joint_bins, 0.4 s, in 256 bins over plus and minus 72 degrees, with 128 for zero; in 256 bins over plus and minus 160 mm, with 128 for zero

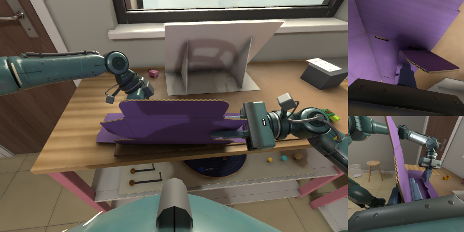R joints 12 54 -20 122 -54 54 -86, 359 -102 132, 5 99 -14, 94 1 35, 22. L joints 92 34 -102 87 115 -60 -44, 499 66 43, -6 -47 -88, 100 1 -7, 0. Torso joints 262. Base. Head 0 46. Camera 109 0 431, 70 0 -72, 0 -100 0

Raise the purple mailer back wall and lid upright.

155 127 112 115 125 137 168 1 128 128 128 128 128 128 128 1 128 128 128 128 128 128
